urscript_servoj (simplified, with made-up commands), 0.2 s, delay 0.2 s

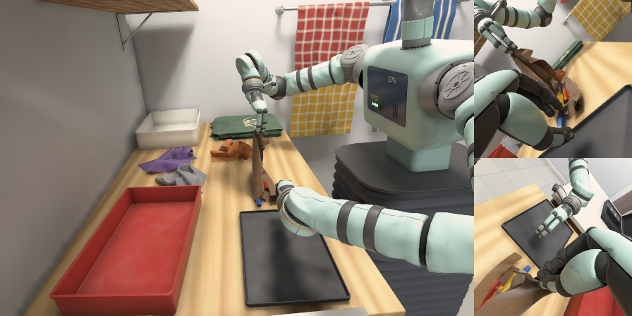R joints 65 46 -35 110 123 -99 6, 441 -66 978, 0 0 -100, -5 100 0, 0, tips 10 33 105, 18 39 104, 3 41 105. L joints 39 67 -49 109 145 -46 -68, 411 131 843, 3 -50 -86, -4 86 -50, 24, tips 12 -21 104, 18 -58 105, 4 -58 105. Torso joints 209. Base. Camera 551 714 1258, -4 -90 -43, -100 7 -5
right: servoj([1.1375, 0.7988, -0.6160, 1.9179, 2.1483, -1.7279, 0.1035])
right: rq_move(255)
right: set_thumb([0.010, 0.033, 0.105])
right: set_index([0.018, 0.039, 0.104])
right: set_middle([0.003, 0.041, 0.105])
left: servoj([0.6801, 1.1648, -0.8604, 1.9068, 2.5302, -0.7959, -1.1935])
left: rq_move(178)
left: set_thumb([0.012, -0.021, 0.104])
left: set_index([0.018, -0.058, 0.105])
left: set_middle([0.004, -0.058, 0.105])
set_torso([0.209])
set_base([0.000, 0.000, 0.0000])

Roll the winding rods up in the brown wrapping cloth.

right: servoj([1.1469, 0.8058, -0.6006, 1.9573, 2.1736, -1.7475, 0.1484])
right: set_thumb([0.016, 0.062, 0.090])
right: set_index([0.015, 0.022, 0.096])
right: set_middle([0.004, 0.031, 0.099])
left: servoj([0.6801, 1.1643, -0.8607, 1.9059, 2.5302, -0.7962, -1.1937])
left: set_thumb([0.013, -0.021, 0.104])
left: set_index([0.017, -0.058, 0.105])
set_base([0.000, 0.000, 0.0001])
